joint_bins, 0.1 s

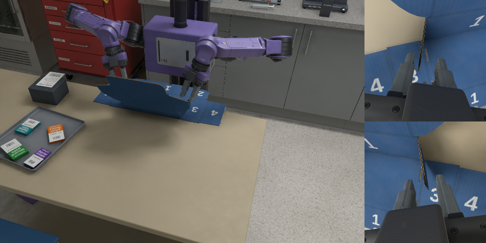R joints 136 53 69 116 -41 -85 66, 465 -131 955, 28 27 -92, 34 -93 -16, 34. L joints 134 59 71 117 -41 -90 64, 464 164 953, 28 -26 -92, -35 -92 16, 34. Torso joints 562. Base. Camera 1483 463 1716, -73 -23 -64, -30 95 0

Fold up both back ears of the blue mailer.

126 128 132 126 131 123 130 93 129 128 128 127 131 126 129 97 128 128 128 128
